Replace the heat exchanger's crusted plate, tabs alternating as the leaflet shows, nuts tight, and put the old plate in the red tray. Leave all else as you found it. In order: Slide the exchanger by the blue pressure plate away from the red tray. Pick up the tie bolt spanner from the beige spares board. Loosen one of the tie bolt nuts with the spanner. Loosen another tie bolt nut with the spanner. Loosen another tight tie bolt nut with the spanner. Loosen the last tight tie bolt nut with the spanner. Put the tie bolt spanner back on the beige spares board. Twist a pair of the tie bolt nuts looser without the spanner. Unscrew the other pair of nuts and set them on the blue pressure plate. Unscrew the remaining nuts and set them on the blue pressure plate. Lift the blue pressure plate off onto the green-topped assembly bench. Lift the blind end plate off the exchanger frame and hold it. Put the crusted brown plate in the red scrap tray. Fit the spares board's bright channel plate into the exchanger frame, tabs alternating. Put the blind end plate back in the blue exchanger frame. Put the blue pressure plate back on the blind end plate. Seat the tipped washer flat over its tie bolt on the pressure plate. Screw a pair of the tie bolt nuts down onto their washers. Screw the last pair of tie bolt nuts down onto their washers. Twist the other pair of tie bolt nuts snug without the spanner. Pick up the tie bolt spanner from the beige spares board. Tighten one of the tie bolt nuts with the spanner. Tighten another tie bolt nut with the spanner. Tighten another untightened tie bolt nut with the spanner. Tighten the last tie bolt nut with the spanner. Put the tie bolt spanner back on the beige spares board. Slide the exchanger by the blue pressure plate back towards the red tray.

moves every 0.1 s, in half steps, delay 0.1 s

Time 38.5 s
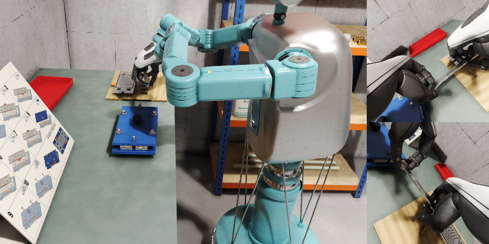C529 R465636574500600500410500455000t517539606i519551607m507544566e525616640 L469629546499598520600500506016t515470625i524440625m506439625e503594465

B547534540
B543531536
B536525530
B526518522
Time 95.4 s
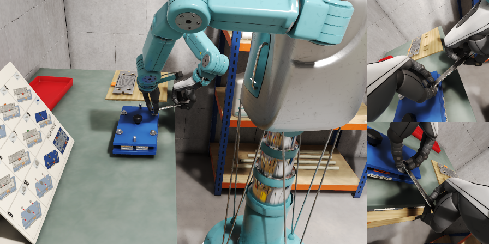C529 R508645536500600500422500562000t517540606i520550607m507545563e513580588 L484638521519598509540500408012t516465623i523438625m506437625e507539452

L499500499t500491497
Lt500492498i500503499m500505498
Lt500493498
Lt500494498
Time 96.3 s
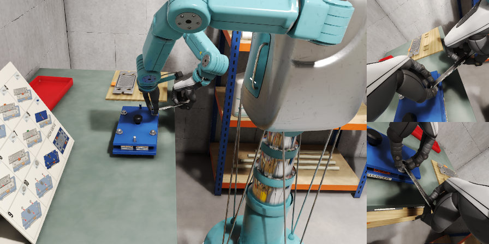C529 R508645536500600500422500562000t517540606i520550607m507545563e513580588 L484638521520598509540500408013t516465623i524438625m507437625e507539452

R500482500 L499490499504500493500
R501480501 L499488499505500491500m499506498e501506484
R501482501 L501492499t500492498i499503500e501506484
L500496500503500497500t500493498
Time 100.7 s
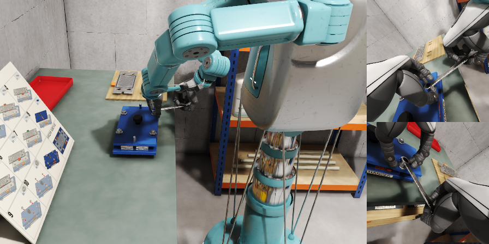C529 R509646535500600500422500563000t517540605i519550607m507544566e513580587 L485639520510597523539517409030t515476624i524431625m507431625e509550437

R497476503m500501498 L500482500
R499474504 L500464500
R503484503m500501499 L500448500t501496500
R503494503 L501454501t501494500
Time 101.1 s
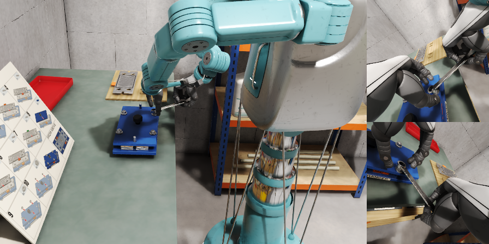C529 R509642536500600500422500563000t517540606i519550607m507545564e512579588 L485633520510597523538517409036t514481625i524431625m507431625e509544437

R499500504500494500500 L500476500
R500502503500498500500
R505502491500510500500
R507506490
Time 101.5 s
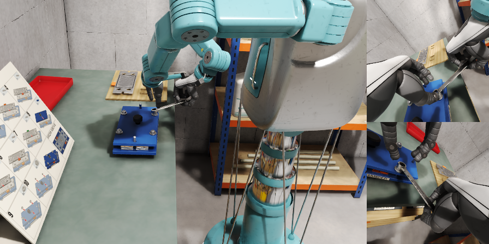C529 R509643536500600500423500564000t517540606i519550607m507545563e513580588 L485630520510597523539517409030t515476624i524431625m507431625e509541437

R499510501500496500500e497494500
R495512509
R500510500500502500500
R504510493500508500500
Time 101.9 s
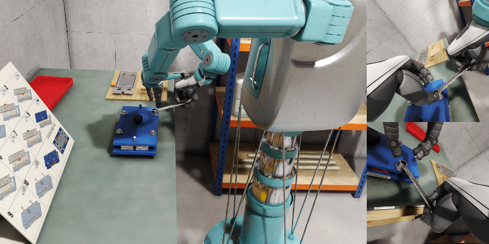C529 R509645536500600500423500563000t517540606i519550607m507545563e512580587 L485630520510597523538517409030t515476624i524431625m507431625e509541437

R500508497500502500500
R497506503500496500500
hold
hold
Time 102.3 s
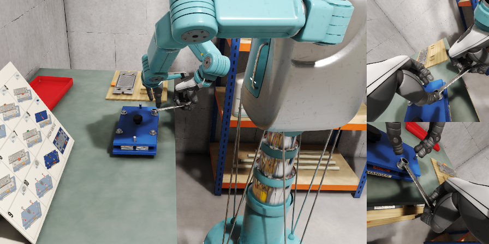C529 R509646536500600500423500563000t517540606i519550607m507545563e513580587 L485630520510597523538517409030t515476624i524431625m507431625e509541437

R500500500
hold
hold
L496498504501498501500
L488494513503496506500
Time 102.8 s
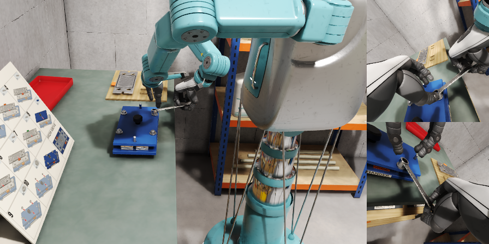C529 R509646536500600500422500563000t517540606i519550607m507545563e513580587 L485629521510597523539518410030t515476624i524431625m507431625e509541437

L477488525506492511500
L463480537509488517500
L450476541509484522500e500530503
L442474539505478524500e500538503
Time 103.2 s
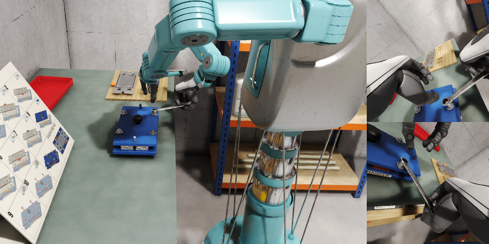C529 R509646536500600500423500563000t517540606i519550607m507545563e513580587 L477626527497596528543527414030t515476624i524431625m507431625e509545438

L440478529499474521500e502542504
L441484516493472516500e502546507
L451492503486474509500e504548504
L466506490479476499500e507552504
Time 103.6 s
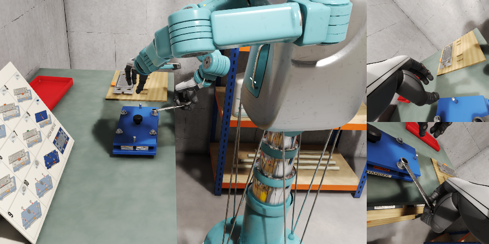C529 R509646536500600500422500563000t517540606i519550607m507545563e513580587 L465622531482596522556528422030t515476624i524431625m507431625e509554439

L482516478471482490500e509552505
L503528473468490478500e509552511
L527536474469500466500e509550514
L547534476473510458500e510546515
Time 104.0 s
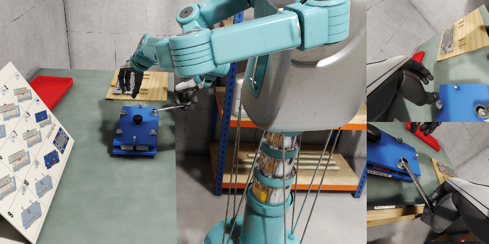C529 R509646536500600500422500563000t517540606i519550607m507545563e513580587 L465628525495600500565503424030t515476624i524431625m507431625e511564441

L559526481480518457500e512540514
L563514488487522458500e512534514
L559506492495524462500e509530511
L548502496499522472500e506522508
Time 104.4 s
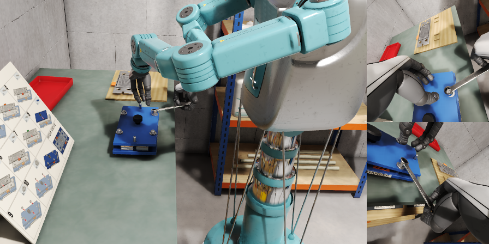C529 R509646536500600500422500563000t517540606i519550607m507545563e513580587 L479631522524596489550478416030t515476624i524431625m507431625e513572444

L532498498502516480500e506514505
L518496501501508490500e503506506
L508500500
hold
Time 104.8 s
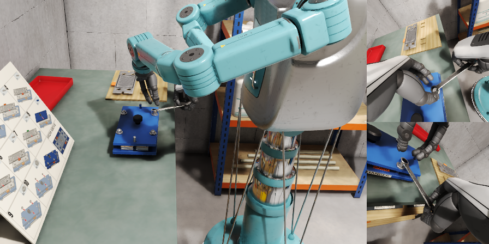C529 R509646536500600500423500563000t517540606i519550607m507545563e513580587 L484631522532594488541475412030t515476624i524431625m507431625e514574444

hold
hold
L499520499
L499538499499502501500
L500540500
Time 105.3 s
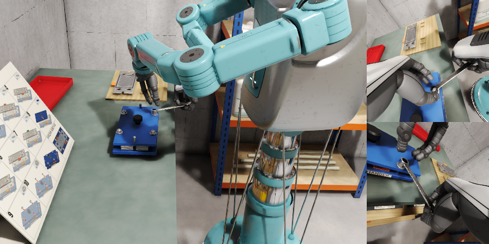C529 R509646536500600500422500563000t517540606i519550607m507545563e513580587 L484633521532594487541474413030t515476624i524431625m507431625e514575445

L500528500499500501500
L500516500
hold
L500500500
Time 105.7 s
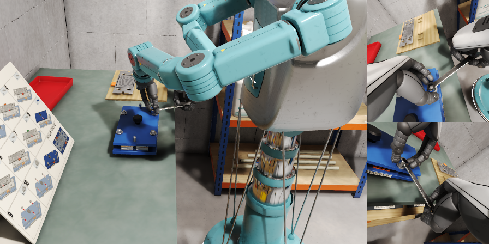C529 R509646536500600500422500563000t517540606i519550607m507545563e513580587 L484638521531594486541474413030t515476624i524431625m507431625e515577446

hold
hold
Lt500495500i500505500m500504500
hold
Lt500495500i500505500m500504500
